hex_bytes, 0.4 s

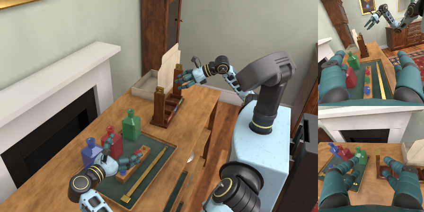R 120 606 1071, -84 52 17, 26 11 96, 53, tips 19 -34 131, 19 36 131, -19 36 131, -19 -35 131. L -114 661 653, 52 8 85, 83 21 -52, 112, tips 19 66 131, 19 -66 131, -19 -66 131, -19 66 131. Base. Camera 937, 1 58 82, 100 -2 0

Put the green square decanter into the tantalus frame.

77665BC447CA7C67BC8CB8008018008007FC7FE8007FC7FE8008057FF8008017FC800800800000800800800800800800800800800800800800801801803
